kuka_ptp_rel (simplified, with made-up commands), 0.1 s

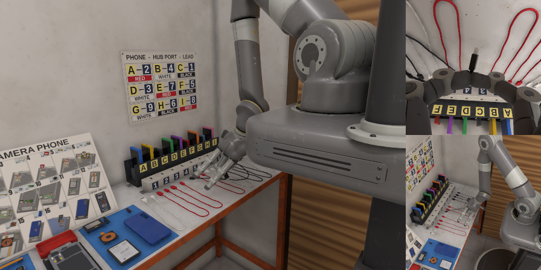R joints 23 46 -4 140 -14 -39 -82, 457 -135 875, 46 0 -89, -2 100 -1, 0, tips 0 -14 157, 30 127 155, 0 3 158, -30 127 155. Torso joints 889. Base. Camera -108 535 1267, 68 -68 -27, -72 -70 -4

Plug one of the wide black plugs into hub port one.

PTP_REL {A1 1.66, A2 2.76, A3 0.27, A4 0.35, A5 2.10, A6 -8.03, A7 -0.05}
